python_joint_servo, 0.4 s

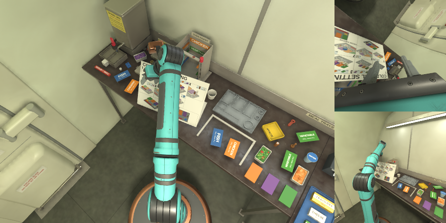R joints -24 -4 75 31 101 -13, 500 316 1260, -12 50 -86, -68 59 44, 60. Base. Camera 52 -73 2041, 39 27 -88, 47 -88 -6
arm.servo_j([-0.413, -0.072, 1.317, 0.540, 1.759, -0.227])
arm.gripper.move(0.060)
base.move(0.000, 0.000, 0.000)

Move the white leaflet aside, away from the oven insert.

arm.servo_j([-0.243, 0.125, 1.227, 0.790, 1.856, -0.731])
